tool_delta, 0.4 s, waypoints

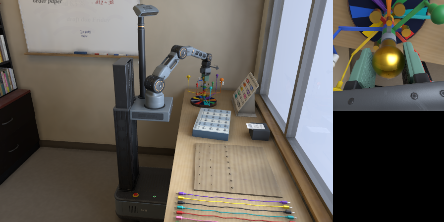R 339 671 2224, 0 100 0, 30 0 -95, 43. Base. Camera 896, 0 40 92, 100 -1 0

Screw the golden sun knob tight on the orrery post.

R499499500500500605492 B500500500
